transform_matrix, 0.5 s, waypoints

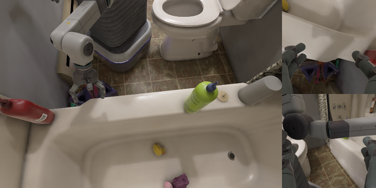R 318 102 345, -35 93 -13, 94 35 -2, 126, tips 0 -75 146, 12 74 147, -12 74 147. L 580 423 136, 40 18 -90, 83 -50 26, 92, tips 0 55 146, 12 -54 147, -12 -54 147. Camera 612 735 744, -28 -22 -93, -62 78 0
right matrix: -0.021 0.936 -0.351 0.318 0.126 0.351 0.928 0.102 0.992 -0.025 -0.126 0.345; gripper: 0.126; thumb: 0.000 -0.075 0.146; index: 0.012 0.074 0.147; middle: -0.012 0.074 0.147
left matrix: 0.401 0.826 0.397 0.580 0.847 -0.499 0.182 0.423 0.348 0.263 -0.900 0.136; gripper: 0.092; thumb: 0.000 0.055 0.146; index: 0.012 -0.054 0.147; middle: -0.012 -0.054 0.147

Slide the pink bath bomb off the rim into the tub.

right matrix: -0.021 0.936 -0.351 0.318 0.127 0.350 0.928 0.102 0.992 -0.025 -0.126 0.345
left matrix: 0.402 0.827 0.394 0.552 0.848 -0.498 0.181 0.395 0.346 0.261 -0.901 0.175; gripper: 0.126; thumb: 0.000 0.075 0.146; index: 0.012 -0.074 0.147; middle: -0.012 -0.074 0.147
